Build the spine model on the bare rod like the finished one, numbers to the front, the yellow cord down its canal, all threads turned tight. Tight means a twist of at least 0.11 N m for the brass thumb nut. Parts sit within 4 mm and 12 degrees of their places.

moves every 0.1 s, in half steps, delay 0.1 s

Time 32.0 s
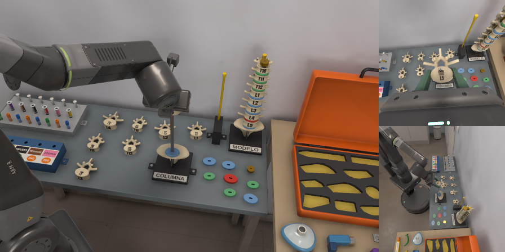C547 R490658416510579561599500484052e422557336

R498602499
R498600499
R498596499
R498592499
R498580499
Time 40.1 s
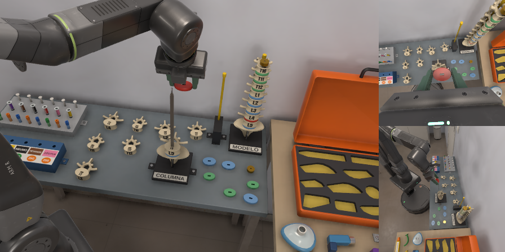C547 R496633412507591541599500483047e420556334

R477496513
R488498506
hold
hold
hold
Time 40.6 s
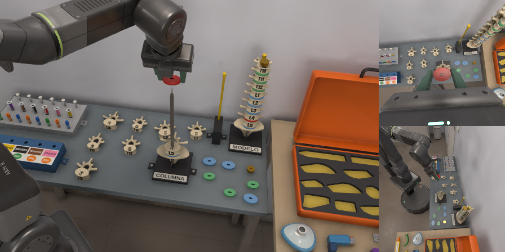C547 R490631415506591541599500485047e417556332

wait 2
R500512500503500500500
R498522499
R500524497502500501500
R500520497
R498518499
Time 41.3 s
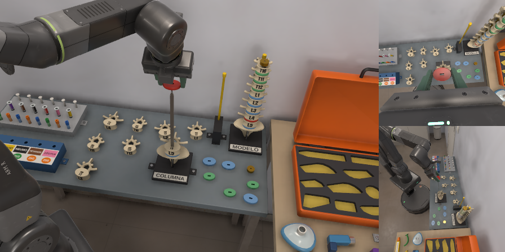C547 R490636415506590542599501485047e418556333

R500520500
R500530500503500500500
R498540499508500499500
R498554499517500498500
R500568500524498495500
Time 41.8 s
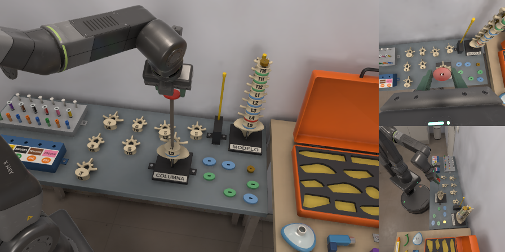C547 R490645415506588547599501485047e419556334

R501580498522500494500
R501590498517502498500
R498596499508500499500
R498598499
R498594499
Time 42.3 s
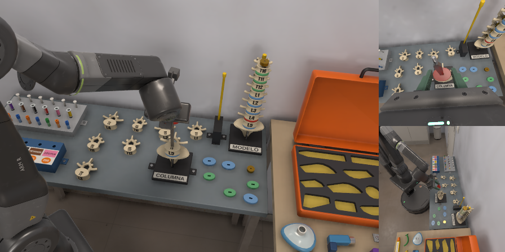C547 R490669415508580559599501485047e427558340

R501590498
R501580498
R498566499
R498548499
R498536499
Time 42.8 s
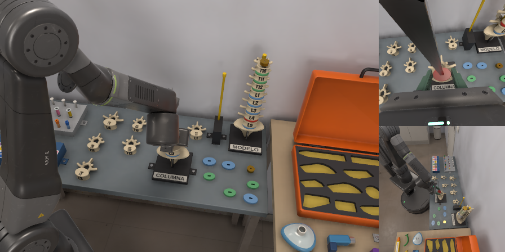C547 R490691415508580559599501485047e442563354

R498520499
R498508499500500500512
hold
hold
hold
